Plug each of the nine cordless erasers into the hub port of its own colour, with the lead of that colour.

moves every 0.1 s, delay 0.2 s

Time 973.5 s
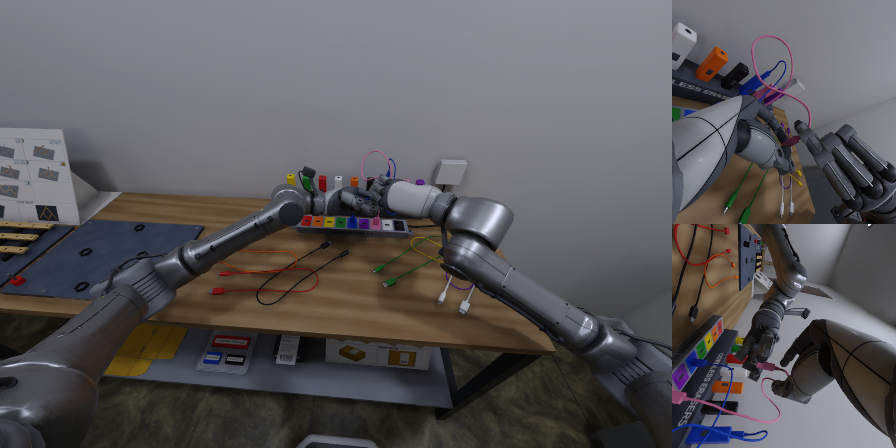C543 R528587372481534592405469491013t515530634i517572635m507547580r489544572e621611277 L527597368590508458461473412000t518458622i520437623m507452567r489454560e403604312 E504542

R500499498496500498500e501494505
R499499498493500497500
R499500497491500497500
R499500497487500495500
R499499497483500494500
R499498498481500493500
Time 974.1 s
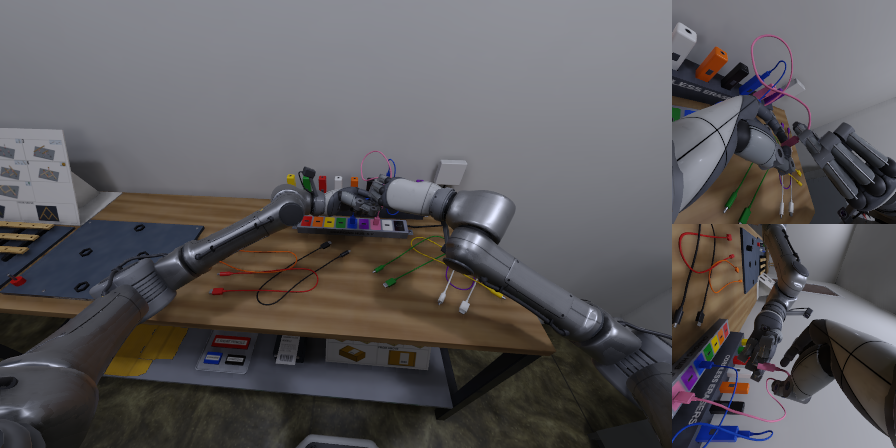C543 R528588371482544588404472495013t515530634i516572635m507547580r489544572e624604281 L527597368590508458461473412000t518458622i520437623m507452567r489454560e403604312 E504542

R499499498481501493500
R498499497481501493500
R498500497481500493500
R499499498484500494500
R499499498489500496500
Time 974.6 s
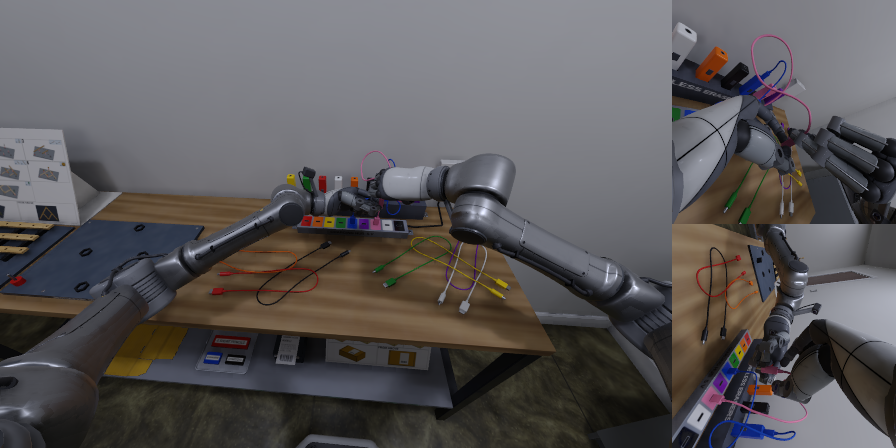C543 R527589370490572569401484503013t515530634i516572635m507547580r489544572e625585293 L527597368590508458461473412000t518458622i520437623m507452567r489454560e403604312 E504542

R499500498494500498500
hold
hold
R498499499502500497500
R497500500504500494500t501504500i500497500
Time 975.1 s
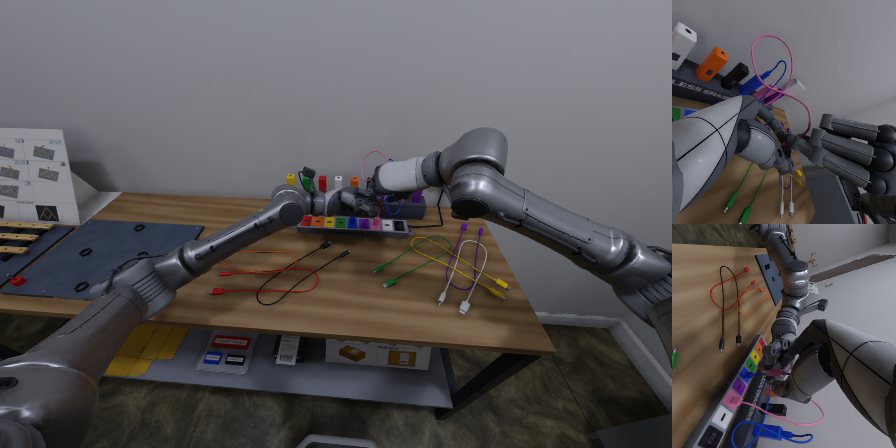C543 R528590369494581558401489505013t515530634i516572635m507547580r489544572e625580296 L527597368590508458461473412000t518458622i520437623m507452567r489454560e403604312 E504542

R497500500503500495500
Rt501504500i500496500
R500499499500500499500t501503500i500496500
Rt500503500i500496500
Rt500503500i500496500
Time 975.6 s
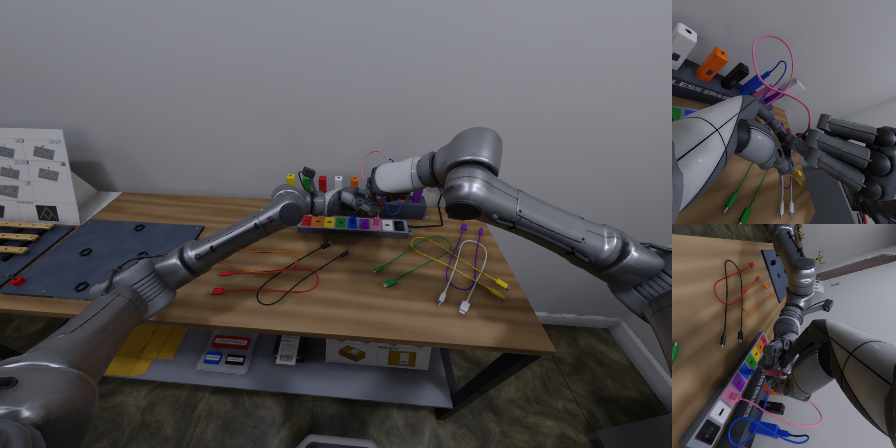C543 R527590369499579561400495505007t516534634i517568635m507547580r489544572e623579298 L527597368590508458461473412000t518458622i520437623m507452567r489454560e403604312 E504542

Rt500503500i500496500
Rt501503500i501496500
Rt500501500i500496500
Rt500503499i500497499
Rt501513496i502488495m500500497r500500497
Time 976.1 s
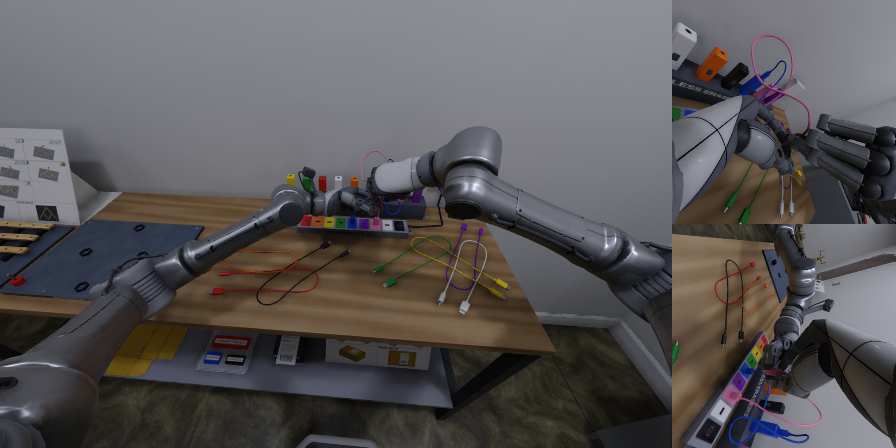C543 R527590369499579561400495504001t516537634i517563636m507547580r489544572e623579298 L527597368590508458461473412000t518458622i520437623m507452567r489454560e403604312 E504542

Rt502522492i504480491
Rt502525490i504477490m500500496r500500497
Rt503524490m500500497r500500497
Rt502523491m500500497r500500497
Rt502522491i501476489m500500497r500500497 Lt504485494r500499500
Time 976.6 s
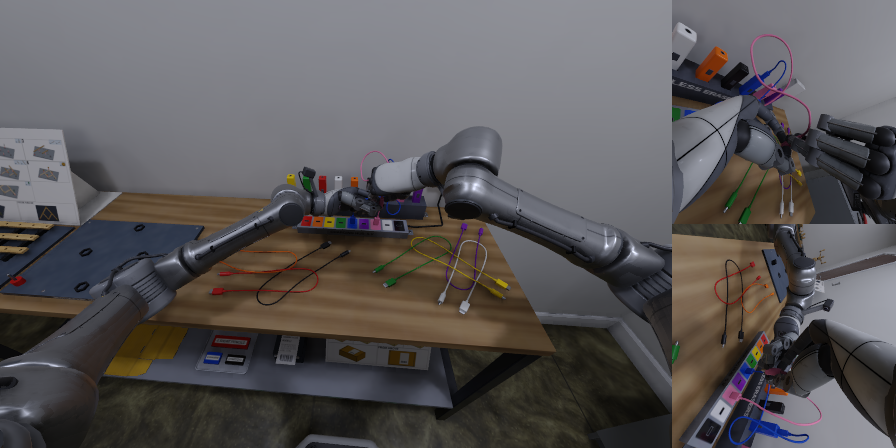C543 R527590369499579561400495505000t517540633i521562635m507547576r489544568e623579298 L528597368590508458461473412000t518459622i520437623m507452567r489454560e403604312 E504542

Rt502522491m500500497r500500497
Rt503522491m500500497r500501497
Rt503523491i504477490m500500497r500501497
Rt503523491m500500497
Rt503523491m500500497r500501498 Lt504485493i501514493
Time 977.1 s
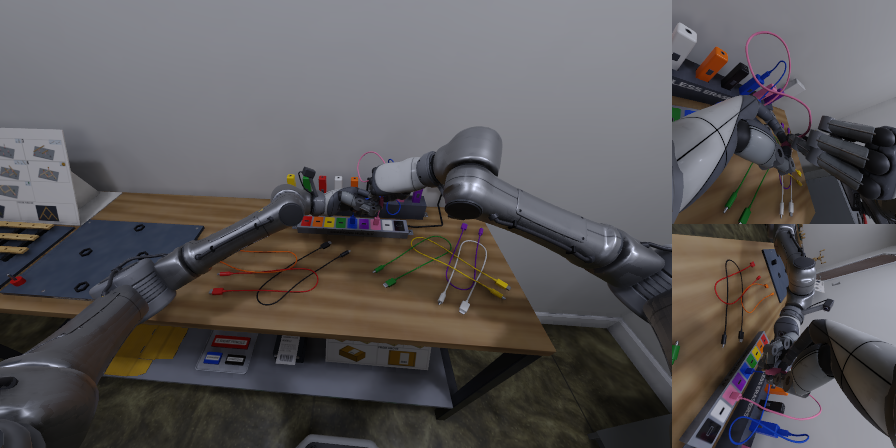C543 R527590369499579561400495504000t517540634i517561635m507547572r489544563e623579298 L527597368590508458461473412000t518459622i520437623m507452567r489453560e403604312 E504542

Rt503522491i502476489m500501498 Lt504485493
Lt504487494i501512494
Rt504522491m500501499r500501499 Lt502494498i501506498
Lt500500501i501500500
Lt500501500i501499500
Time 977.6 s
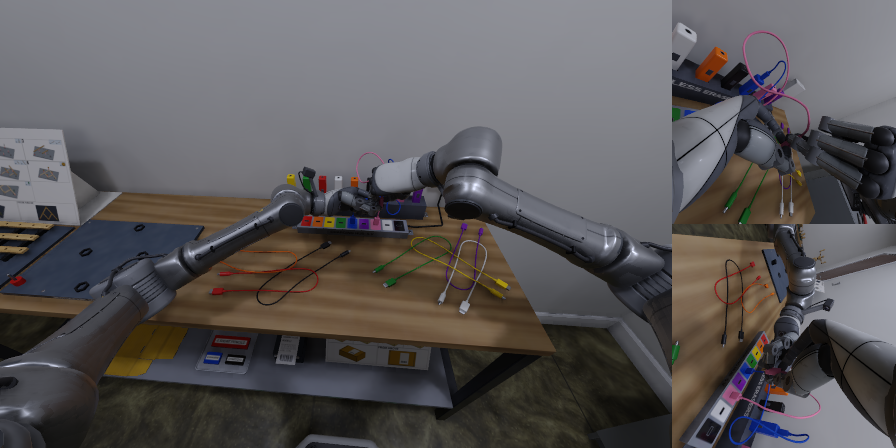C543 R527590369499579561400495505000t517540634i517561635m507548568r489546560e623579298 L527597368590508458461473412000t518459622i519437623m507452567r489453560e403604312 E504542

hold
Lt500500499i500499499
Rt503518493i504481492 Lt500501500i500498500
Rt502511497i502489496 Lt499506500i500494500m500500502r500501502
Rt502509497i501490496 Lt498512500i499492500m500501506r500502505
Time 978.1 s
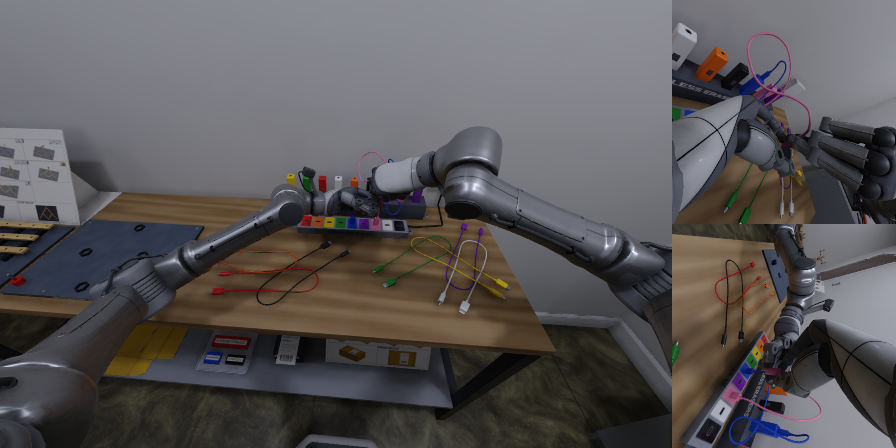C543 R527590369499579561400496504000t517540634i517561635m507548568r489546560e623579298 L527597368590508458461473412001t518461622i520435623m507452567r489453560e403604312 E504542

Ri500490496 Lt498509500i498494500m500502508r500503507
Rt502511497 Lt499504500i498498500m500501508r500502507
Lm500500506r500501505
Lm500499504r500500503
L490498502r500500502
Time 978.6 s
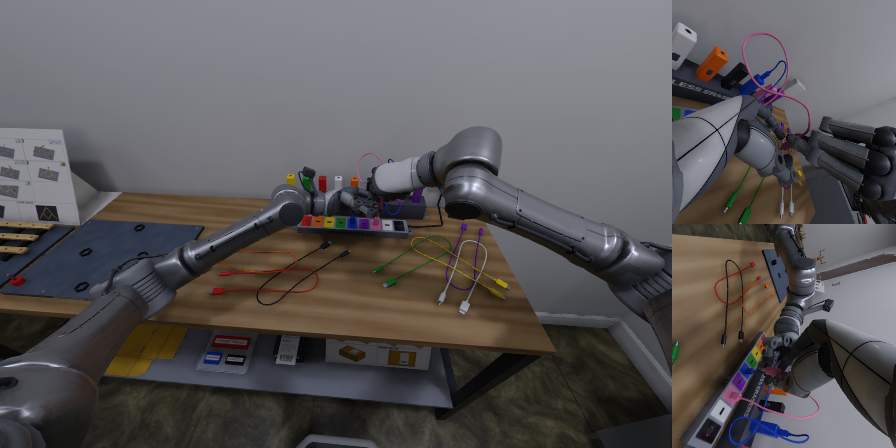C543 R527590369499579561400495504000t517539634i517562635m507548568r489546560e623579298 L527597368590508458461473412014t516471622i518427623m507454577r489457569e403604312 E504542

R500499499 L477496506
R506493497501500500500 L460494508m500500501
R515485494 L448493507
R528483500502501500500 L441491503500500500500
R540486512503502499500 L440491499
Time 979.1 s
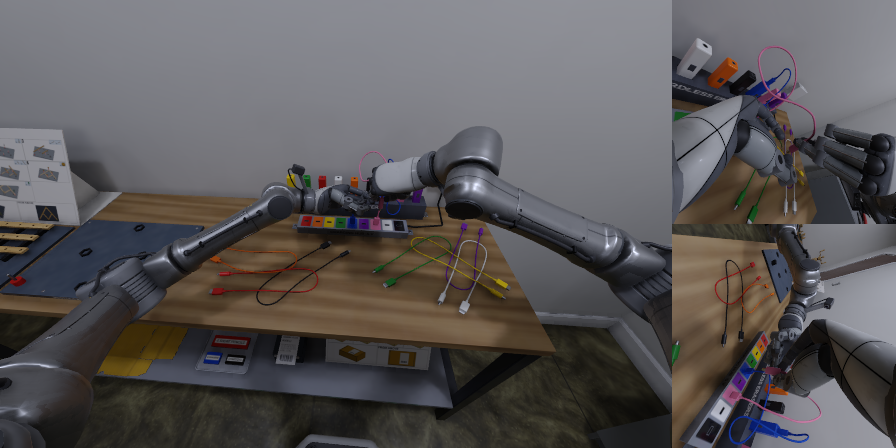C543 R529589369499579562400495504000t517539634i517562635m507548568r489546560e626577296 L516596371590508458461473412014t516471622i518427623m507453580r489457571e394601308 E504542

R544493527504502499500 L449491497
R542498538504502499500 L461493497
R535503545504502499500i502489496 L477496498
R527505549504502499500t503514495i502487495
R518509552504502499500t503517494i503484494 L498499499
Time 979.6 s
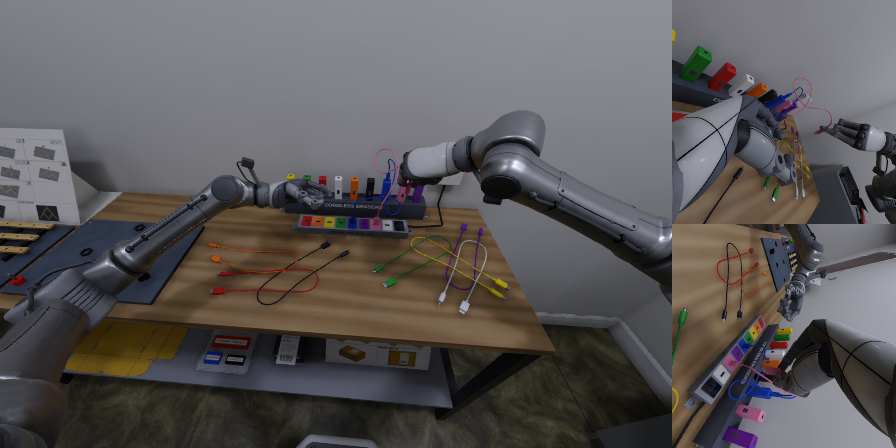C543 R548584381502575566400496507000t517539634i517562635m507548568r489546560e632572291 L491592371591508458462473412014t516471622i518427623m507453580r489457571e381598300 E504542

R511512553504502499500t503519493i503482493
R504514547504502499500t504521491i504479491
R498514537t504523490i504477490
R495514525503501500500t504523491
R494511516502501500500t504522491i500476489
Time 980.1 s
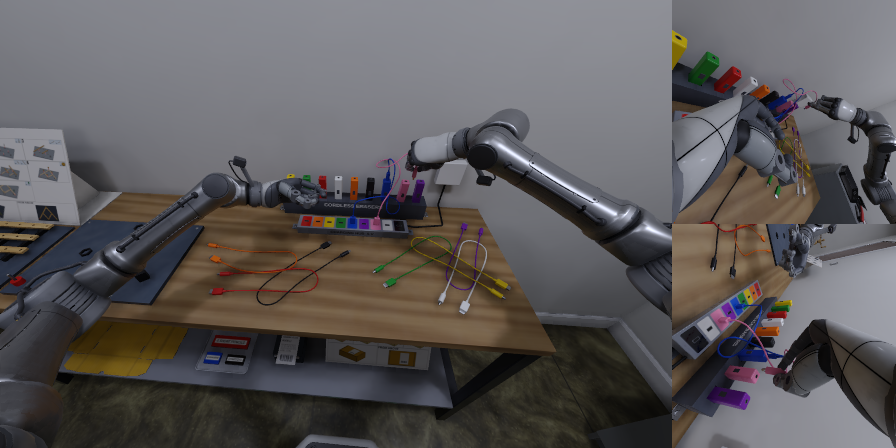C543 R556591408504572570401497510000t517541633i522562635m507548568r489546560e623574300 L490592371590507458461473412014t516471622i518427623m507453580r489457571e381598299 E504542

R496507508t504522491i504477490
R497502503t503518493i503481493
Rt503511496i502489496
Rt503509497i502490497
Rt503509497
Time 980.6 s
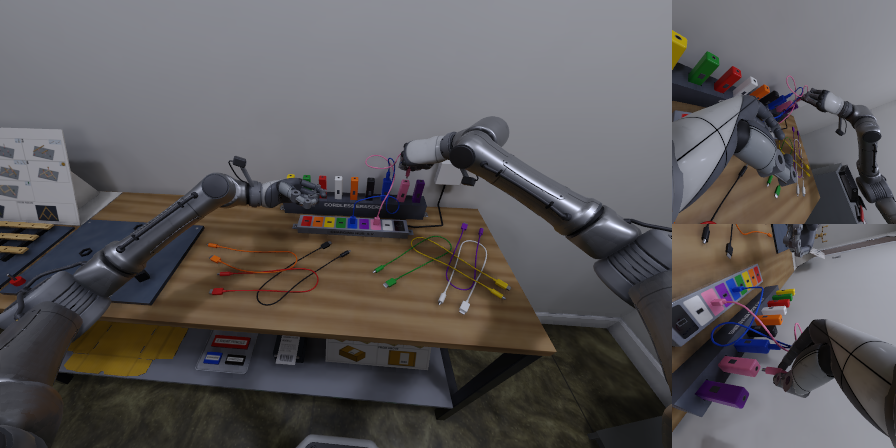C543 R554594413505571571401497511000t517540634i517562635m507548568r489546560e619576303 L490592371590507458461473412014t516471622i518427623m507453580r489457571e381598299 E504542

Rt503510497
Rt503510497
R500500498
R500502497502500500500
R500504496
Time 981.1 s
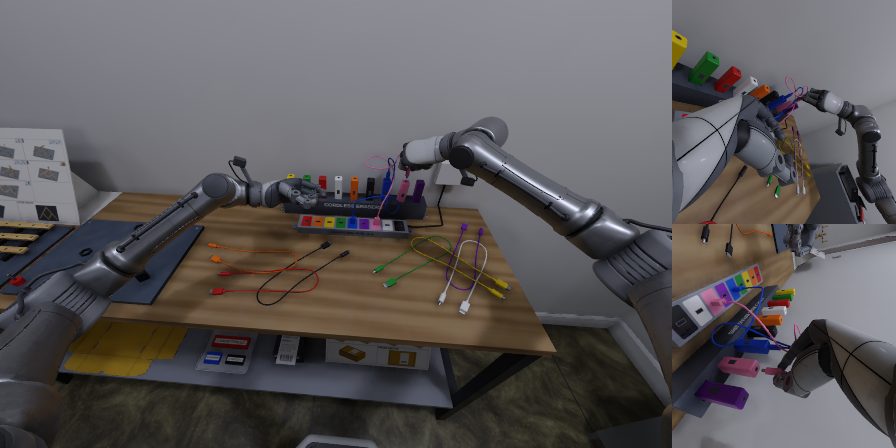C543 R554594413505571571401497511000t517539634i518562635m507548568r489546560e619576303 L490592371590507458461473412014t516471622i518427623m507453580r489457571e381598299 E504542

R500504497
R501503499
R500503499
R500503499
R500504498
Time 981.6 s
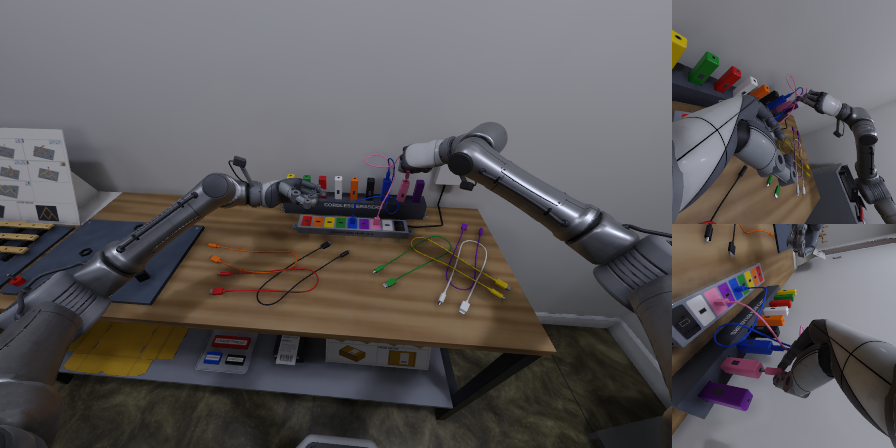C543 R554597413505569572401496510000t517539634i518562635m507548568r489546560e620578302 L490592371590507458461473412014t516471622i518427623m507453580r489457571e381598299 E504542

R500504499
R500503499t503512496i501488495
Rt504514495i502486494
Rt504517494i503484494
Rt504520493i503482493
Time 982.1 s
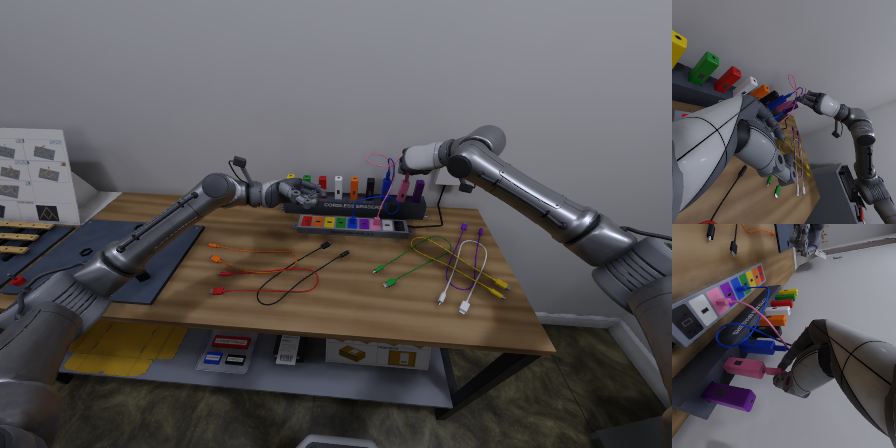C543 R554598413505569572401496510000t517539634i517561635m507548568r489546560e620579302 L490592371590507458461473412014t516471622i518427623m507453580r489457571e381599300 E504542

Rt505526489i505475489
Rt505529487i505472486
R500502499500500500500i506471486
Rt505529487
Rt505529487
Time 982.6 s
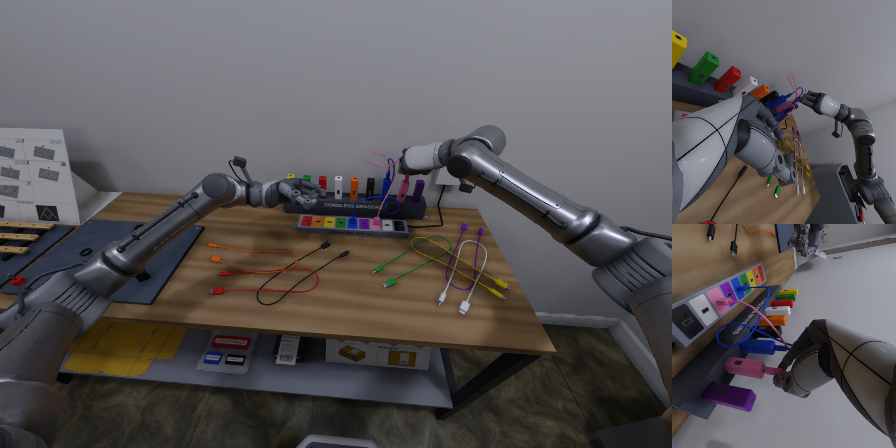C543 R554598413505569572401496510000t517540633i517561635m507548568r489546560e620579302 L490592371590507458461473412014t516471622i518427623m507453580r489457571e381599300 E504542

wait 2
R500504499
R501506499
R501508499
R501509500
R500510500
R501511500
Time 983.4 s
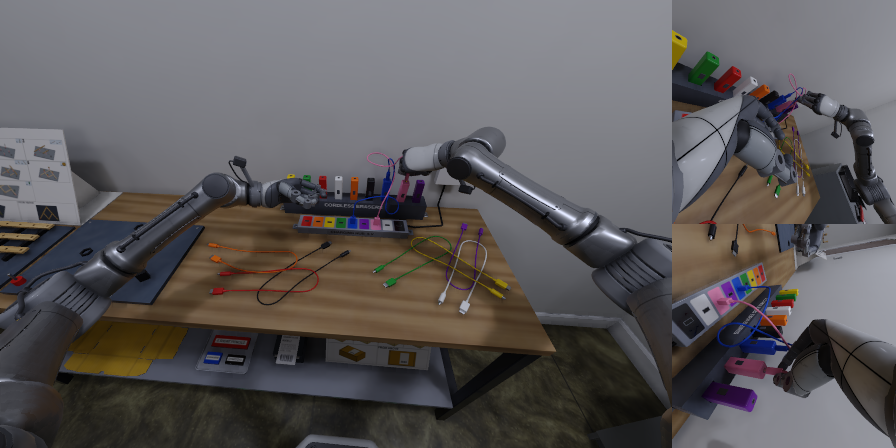C543 R554598413505568573401496510000t517540633i517561635m507548568r489546560e620580302 L490592371590507458461473412014t516471622i518427623m507453580r489457571e381599300 E504542

R501512500
R501513501t503529487i506471485
R501513501t503529487
Rt503529487
R501507499t503528487
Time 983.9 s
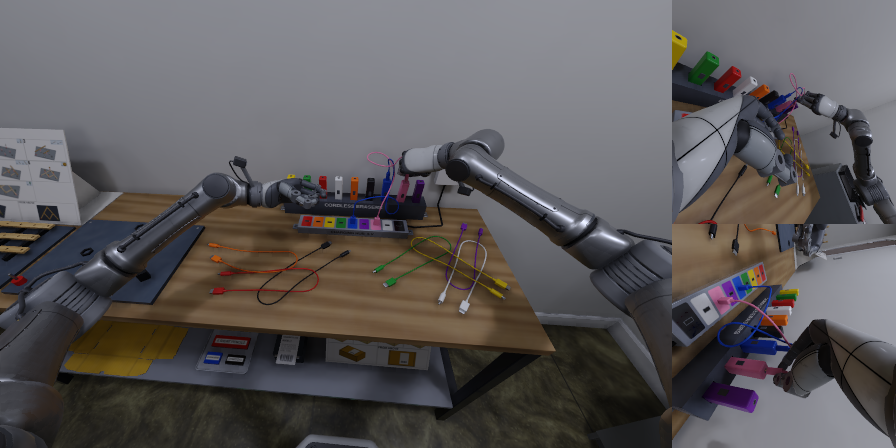C543 R554600414505568573401496510000t517541633i518560634m507548568r489546560e619580302 L490592371590507458461473412014t516471622i518427623m507453580r489457571e382599300 E504542

R500501496t502523489i504479489
R500500495t502523489
Rt502523489
Rt499500501i499502501m500498512r500497511
Rt501512496i502491496m500498510r500498508
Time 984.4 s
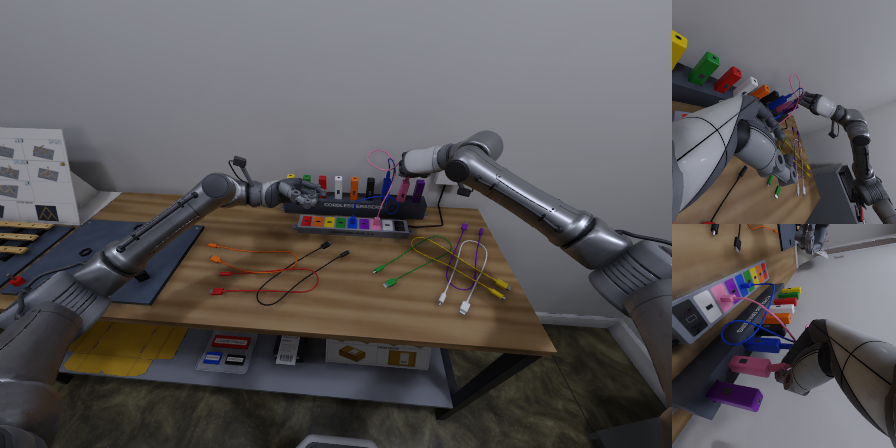C543 R554601413505569573401496510000t518547631i519553632m507549567r489546560e619580301 L490592371590507458461473412014t516471622i518427623m507453580r489457571e381598299 E504542

Rt502523489i504479489m500500504r500500503
Rt503525487i505476487m500501498r500500497
Rt502524488m500501497r500500497
Rt502523488m500501498r500501497
Rt502523488m500501498r500501497
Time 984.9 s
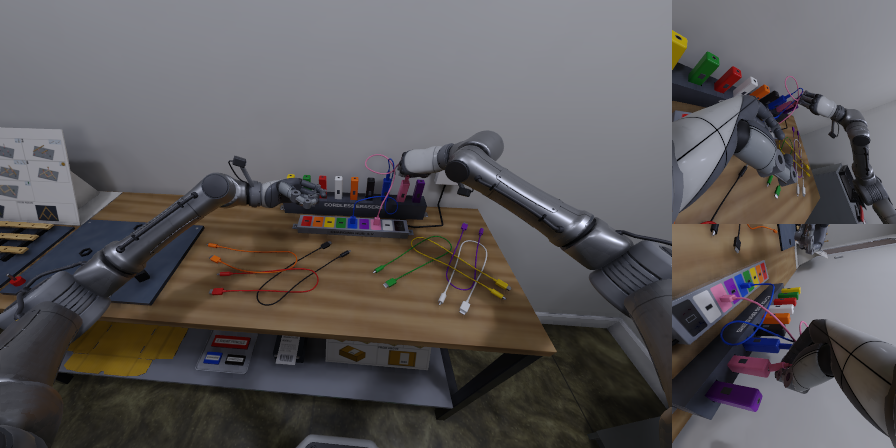C543 R554600413505568573401496510000t518549632i519553633m507547571r489544565e619580301 L490592370590507458461473412014t516471622i518427623m507453580r489457571e381598299 E504542

Rt502523488m500501498r500501497
Rt502523488
Rt502524488r500501498
Rt503524488
Rt503525488
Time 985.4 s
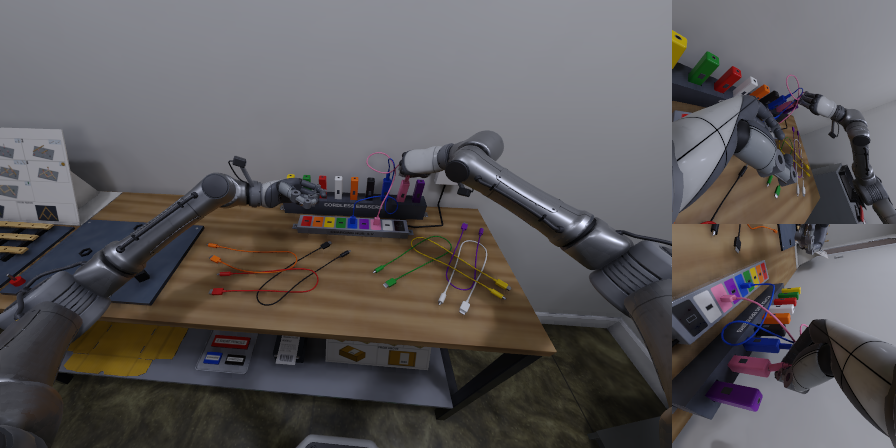C543 R554600413505568573401496510000t518548632i519553633m507549568r489546561e619580301 L490592371590507458461473412014t516471622i518427623m507453580r489457571e381598299 E504542

Rt503525487i505477487
Rt499494502i499506503m499498513r500497511
Rt498490502i498510503m499498514
R499501496t497485502i498515502m499500513
R499501497t498487501i499512500m500501507
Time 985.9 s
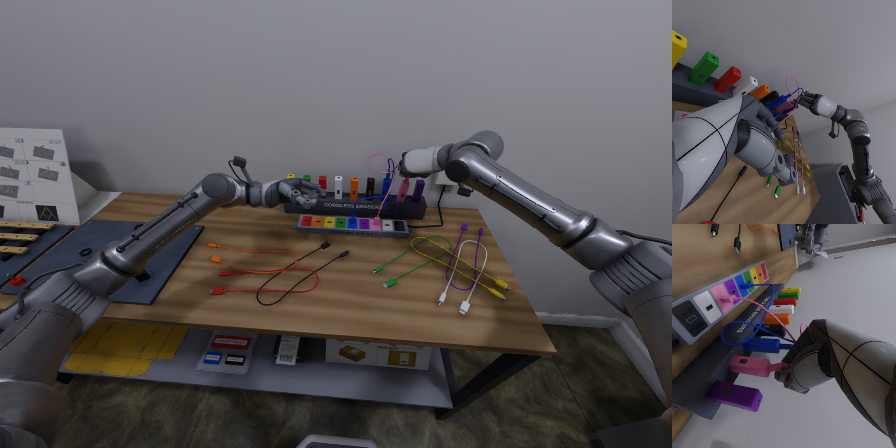C543 R554600413505569572401496510000t517541634i517561636m507546578r489543570e619580301 L490592371590507458461473412014t516471622i518427623m507453580r489457571e381598299 E504542

R499502500t499494500i499507500m500501505
R499502501t500499500i500502500
Ri500499500m500501502
hold
hold
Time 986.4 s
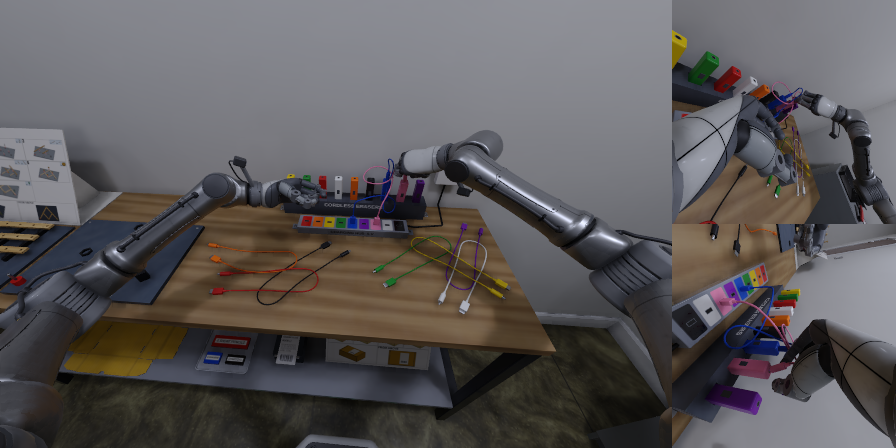C543 R554600413505569572401496510009t516533634i517569635m507547582r489543571e619580301 L490592371590507458461473412014t516471622i518427623m507453580r489457571e381599300 E504542

Rm499500500
hold
Rm499500500
Rm500499500
hold
R500502498m500499500
R498502497
R497502496
R496501496
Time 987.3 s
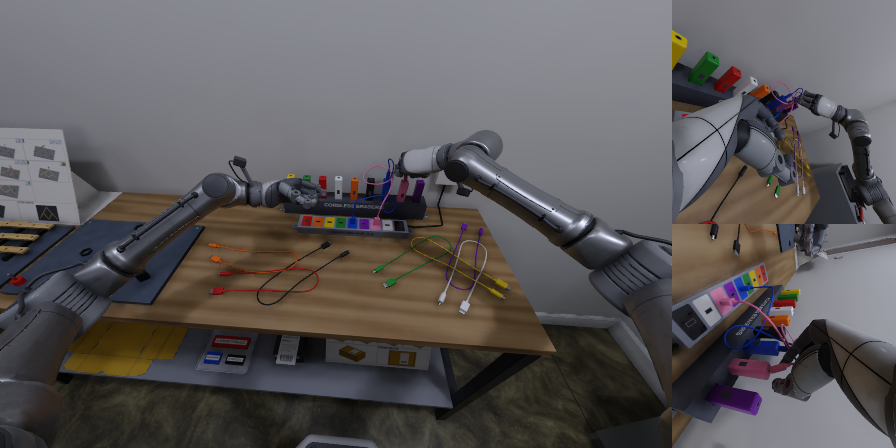C543 R553600412505569572401496510009t516533634i517568635m506547581r489543571e619580301 L490592371590507458461473412014t516471622i518427623m507453580r489457571e381599300 E504542

R497500496m500501500
R497498496
R498496496
R498495496
R499495497
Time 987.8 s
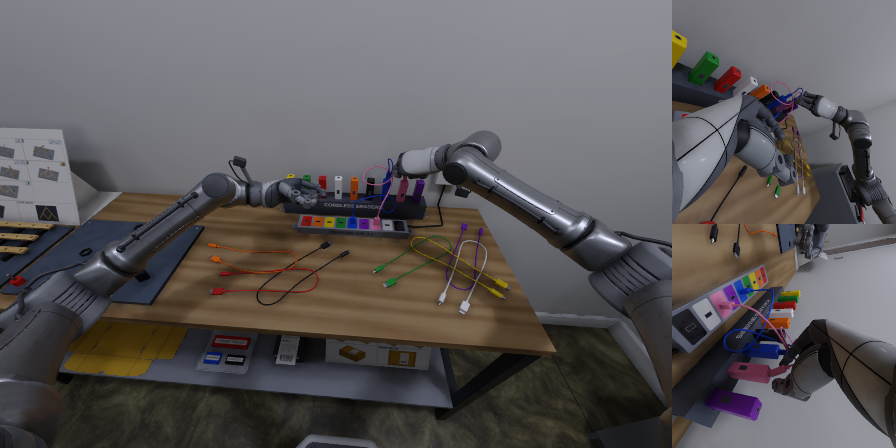C543 R552600411505569572401496510009t516533634i517568635m506547580r489543571e619581301 L490592371590507458461473412014t516471622i518427623m507453580r489457571e381599299 E504542

hold
R500498499
hold
hold
hold
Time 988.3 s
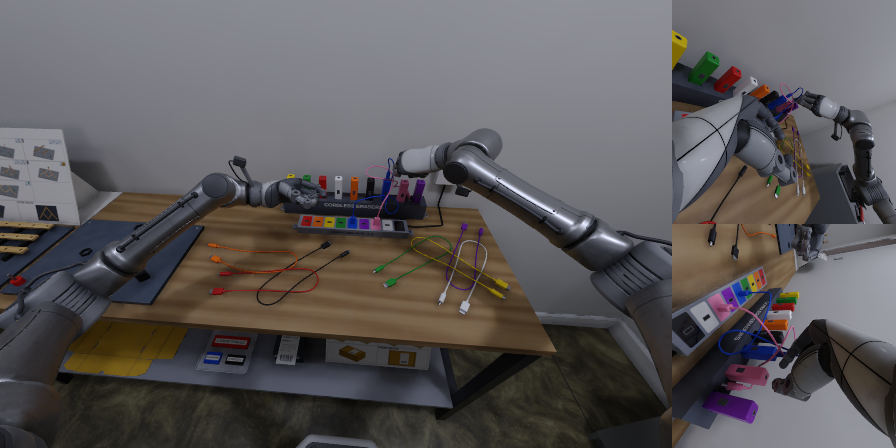C543 R552599411505569572401496510009t516533634i517568635m506547580r489543571e620580301 L490592371590507458461473412014t516471622i518427623m507453580r489457571e381598299 E504542

hold
hold
hold
hold
hold
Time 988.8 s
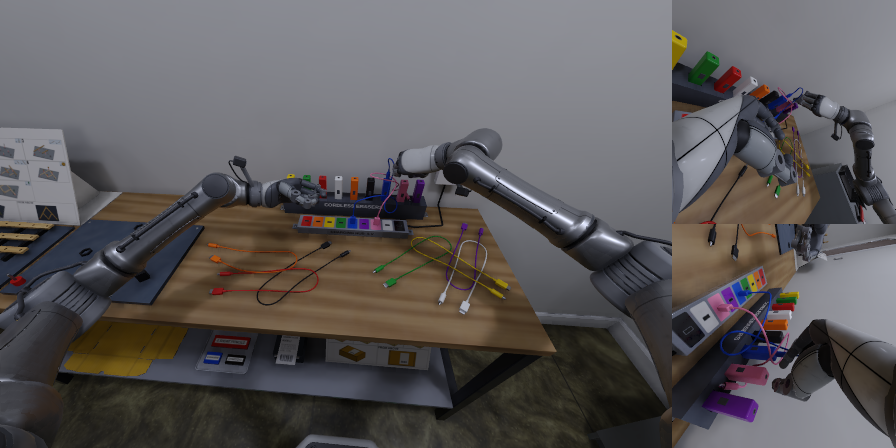C543 R551599411505569572401496510009t516533634i517568635m506547580r489543571e619580301 L490592371590507458461473412014t516471622i518427623m507453580r489457571e381598299 E504542

hold
hold
hold
hold
hold
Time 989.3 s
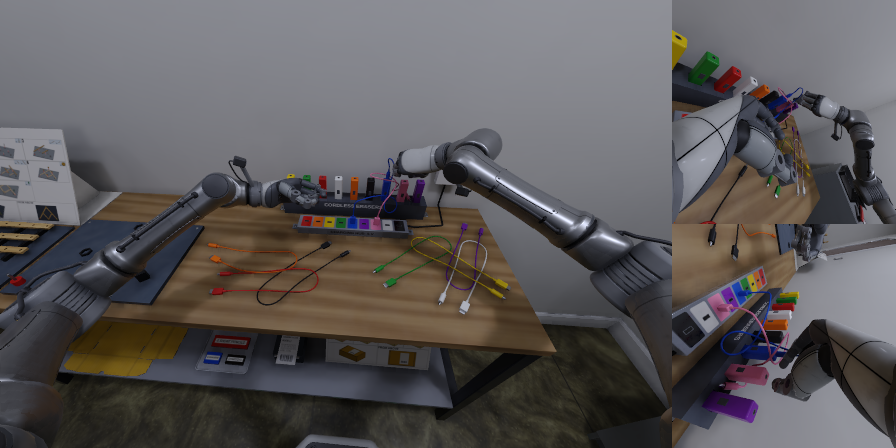C543 R551599411505569572401496510009t516533634i517568635m506547580r489543571e619580301 L490592371590507458461473412014t516471622i518427623m507453580r489457571e381598299 E504542

hold
R500495494t500499500 Lt500501500i500499500
R500490487t500498500i500502500
R500485479500499500500 Lt500501500
R502484471500496500500 L500497499501500501500
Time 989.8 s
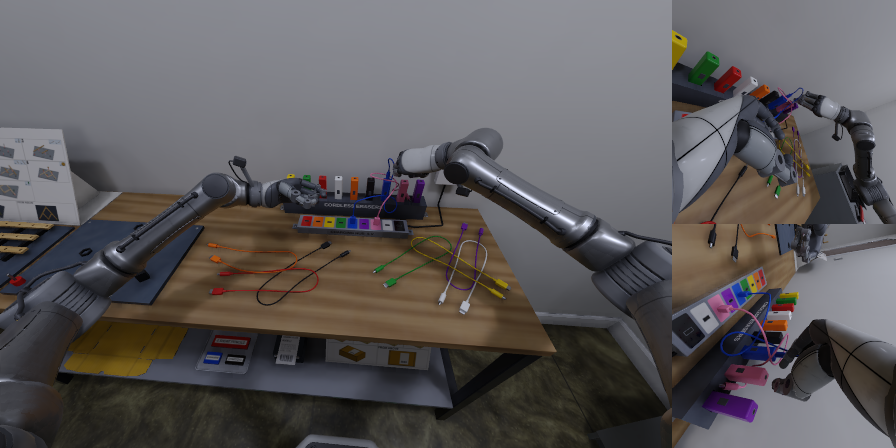C543 R551597408505569572401496510010t515532634i517569635m506548580r489543571e621580300 L490592371590507458461473412015t516472622i518427623m507453580r489457571e381598299 E504542

R505484460501491499500i499501500 L501490499503499504500
R508485450501487499500 L503481500506499508500
R511489444501486499500 L507474503510499512500
R513493443501485499500 L511472506512498514500
R514499443501486499500i500501500 L514475508513498516500
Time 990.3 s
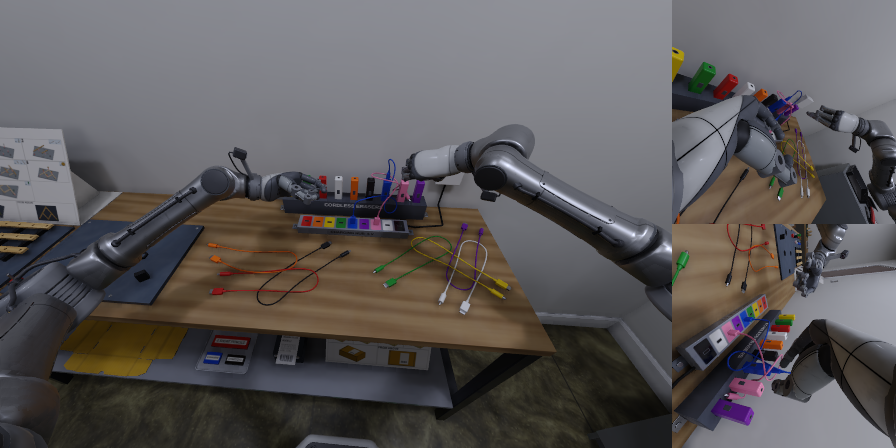C543 R554590388495568574400498495012t515531634i516570635m506548581r489543571e634575287 L491587372589520460464476410016t516472622i518426623m507453580r489457571e380591303 E504542

R514502444500487499500 L516479510513498516500
R514505444500489499500 L518483512513497516500
R514506446500491499500 L519487512513497516500
R512507453499494500500 L520490513513498517500
R510505462 L521492514512498517500
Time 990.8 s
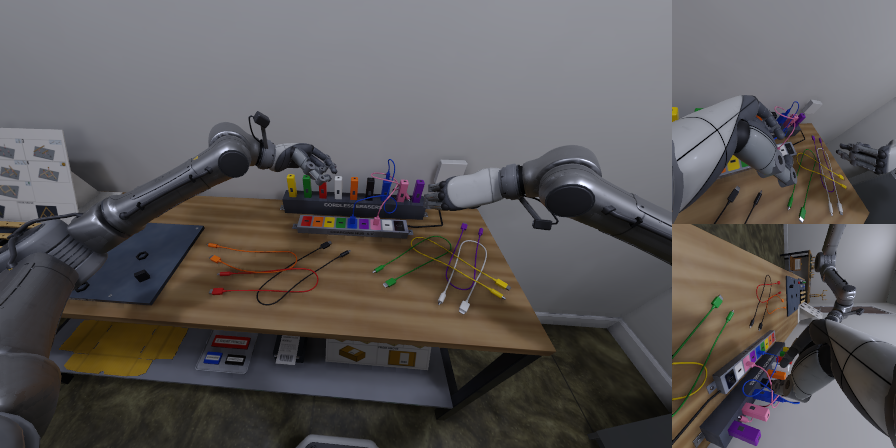C543 R561592357481566572403501474012t515531634i517570635m506548581r489543571e648567265 L500578379579555473474490404016t516472622i518426623m507453580r489457571e385577314 E504542

R507505472 L522495515512498517500
R505503480 L523497515512497517500
R502502489 L523499515512497517500
L524501515512498516500
L524503516512498517500
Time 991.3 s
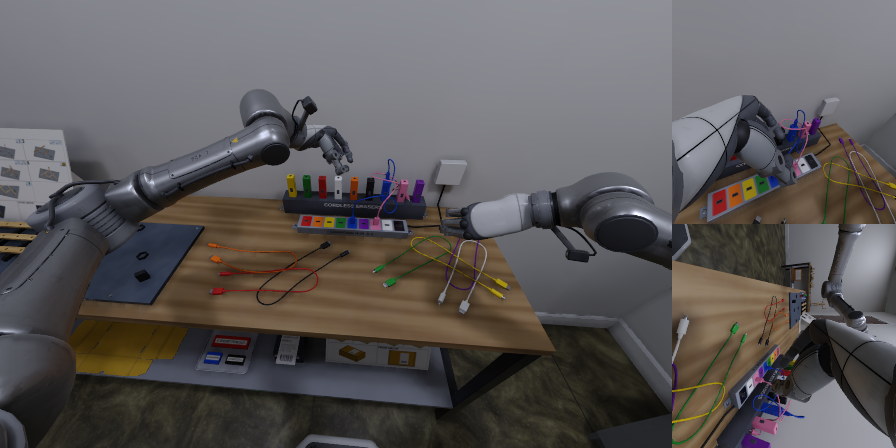C543 R564594347480567572404500473012t515531634i517570635m506548581r489543571e652562252 L511577388559580489478503402016t516472622i518426623m507453580r489457571e399567325 E504542

L524505516512498517500
L524506515512498517500e539486515
L524509515512498517500e540487513
L523511515512498517500e540488511
L522513515512498517500e542494509
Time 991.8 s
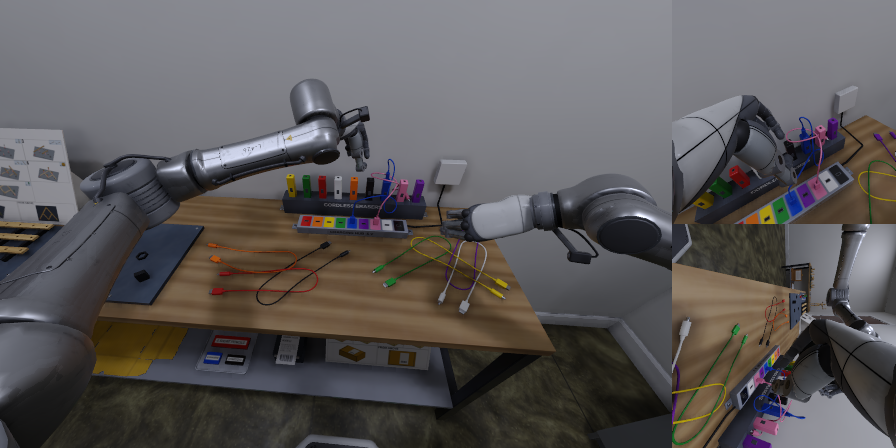C543 R564594347480567571404500473012t515531634i517570635m506548581r489543571e652562252 L522582397532594509479516404016t516472622i518426623m507453580r489457571e418560333 E504542

L521517515511497518500e542496506
L520520515510497517500
L515523513507498511500
L510524511504500505500
L503517506
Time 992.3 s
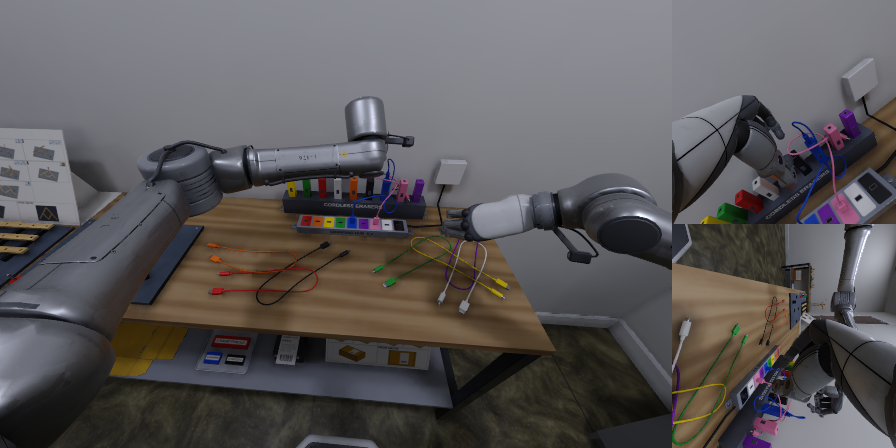C543 R564594347480567571404500473012t515531634i517570635m506548581r489543571e652562252 L530590405507597524477525406016t516472622i518426623m507453580r489457571e437558336 E504542

L500506501501500500500
hold
hold
L500514502
L501528505
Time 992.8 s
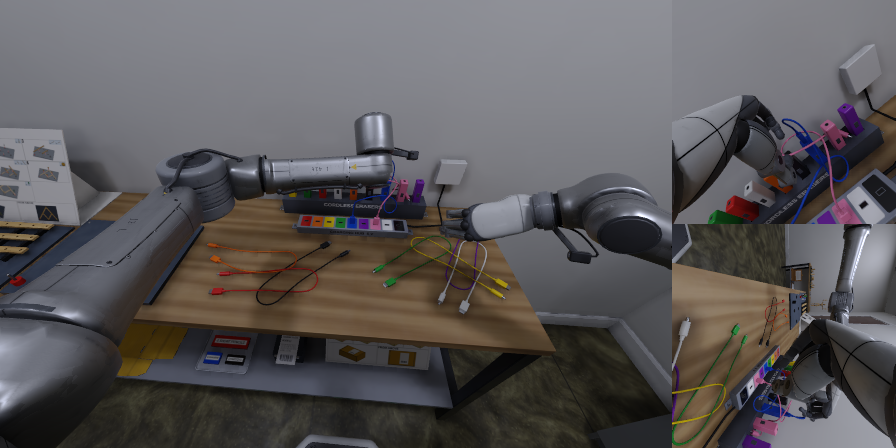C543 R564594347479567571404500473012t515531634i517570635m506548581r489543571e652562252 L532594407506597525476526406016t516472622i518426623m507453580r489457571e439560336 E504542

L501530505
L500519504e506509499
L499508501
L499501499
hold
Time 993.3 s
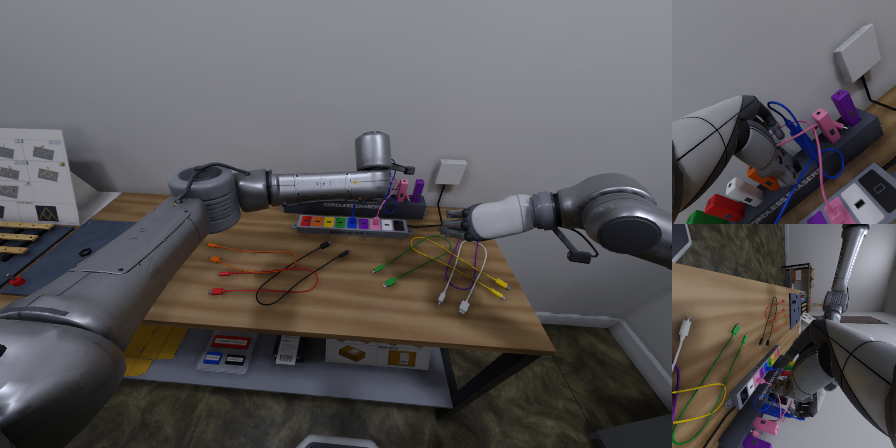C543 R564594347479567571404500473012t515531634i517570635m506548581r489543571e652562252 L532605410506597525476526406016t516472622i518426623m507453580r489457571e441566335 E504542

hold
hold
hold
L498498499
hold
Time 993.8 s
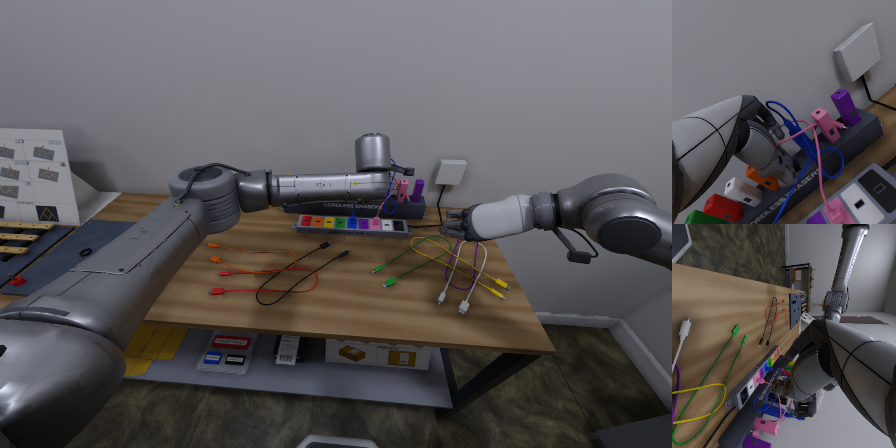C543 R564594347479567571404500473012t515531634i517570635m506548581r489543571e652562252 L532605409506597525476526406016t516472622i518426623m507453580r489457571e441566335 E504542

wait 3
Lt500497500i500503500
Lt501495500i501505500
hold
Lt501495500i501505500
Lt501496500i500505500
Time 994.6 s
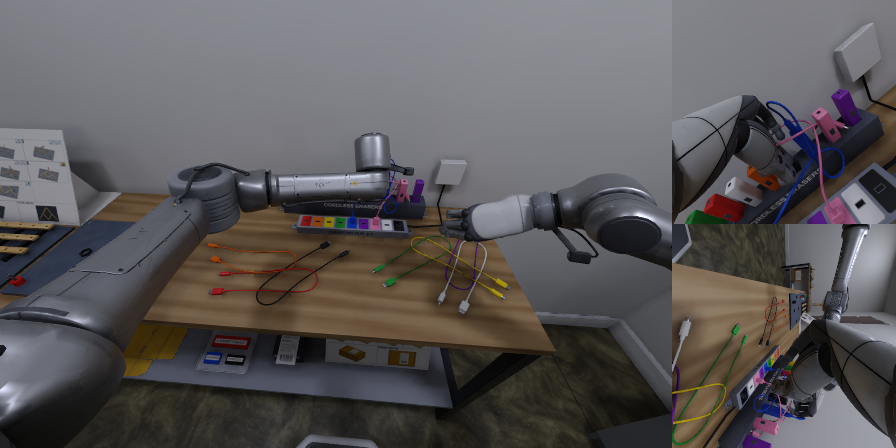C543 R564594347479567571404500473012t515531634i517570635m506548581r489543571e652562252 L532605410506597525476526406010t517468622i518431624m507453580r489457571e441566336 E504542

Lt501496500i500505500
Lt501496500i500505500
Lt501496500i501505500
Lt501496500i501505500
Lt501496500i501505500
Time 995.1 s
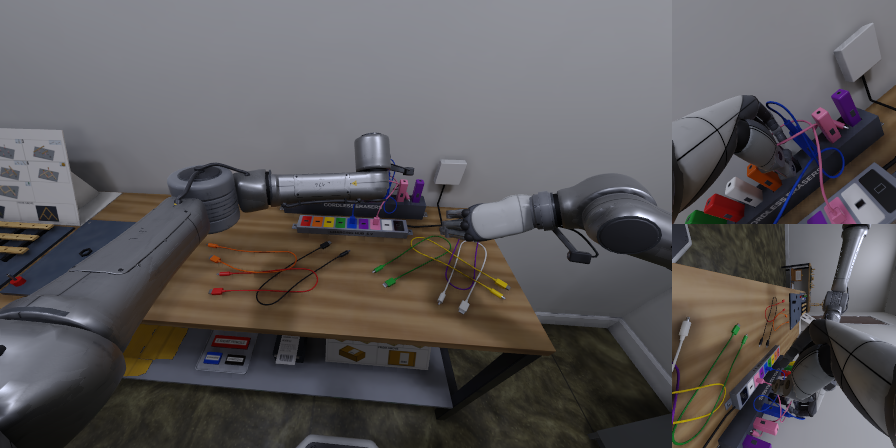C543 R564594347479567571404500473012t515531634i517570635m506548581r489543571e652562252 L532605410506597525476526406001t518462622i519437624m507453580r489457571e441566336 E504542

Lt501496500i500505500
Lt501496500i500505499
Lt500496500i500505499
Lt501496500i501505498
Lt500499499i500502499
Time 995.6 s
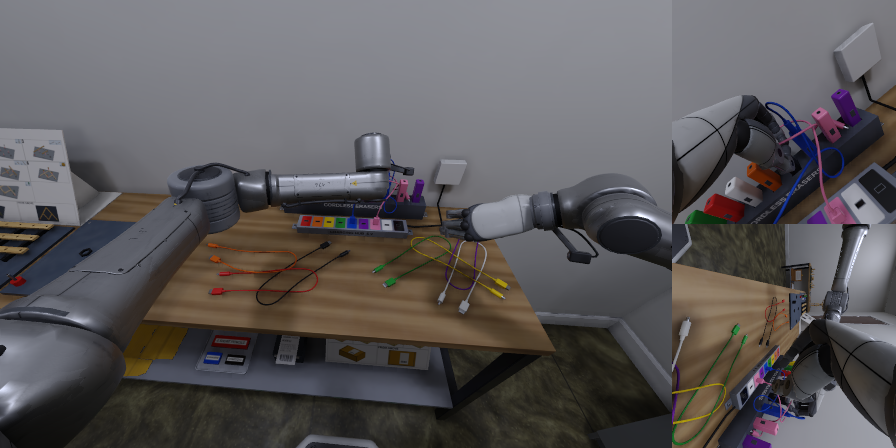C543 R564594347479567571404500473012t515531634i517570635m506548581r489543571e652562252 L532605410506597525476526406000t518456623i519444624m507453580r489457571e441566336 E504542

Lt501496499i501504498m500500498r500500498
Lm500500497r500500497
Lm500500496r500500497
Lm500500497r500499497
Lt500497498i500503498m500500497
Lm500500499
Li501503498
L499498499m500500499
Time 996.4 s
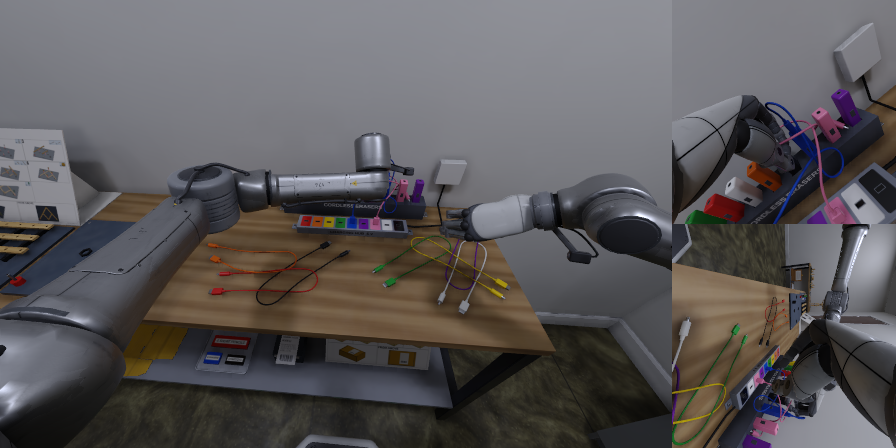C543 R564594347479567571404500473012t515531634i517570635m506548581r489543571e652562252 L532605410506597525476526406000t519456622i520444624m507453575r489456567e441566336 E504542

L499497499r500500499
L499494499t501496499i501505498
L498492499t501495498i501506497m500500498r500499498
L498488500m500500497r500499497
L499485500
L500478500t500495498m500499498
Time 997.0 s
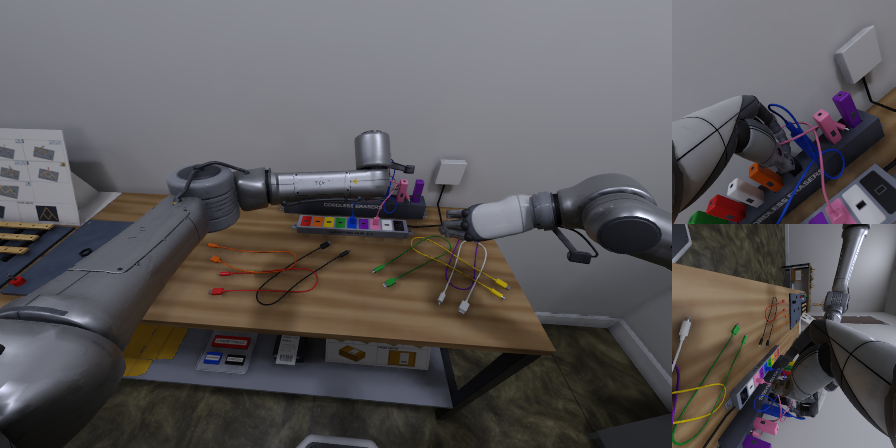C543 R564594347479567571404500473012t515531634i517570635m506548581r489543571e652562252 L532602410506597525476526406000t519456622i521445624m507453572r489455564e441565336 E504542

L500471501r500500499
L500465502
L500463502m500500499e506476502
L502462501
L503463501
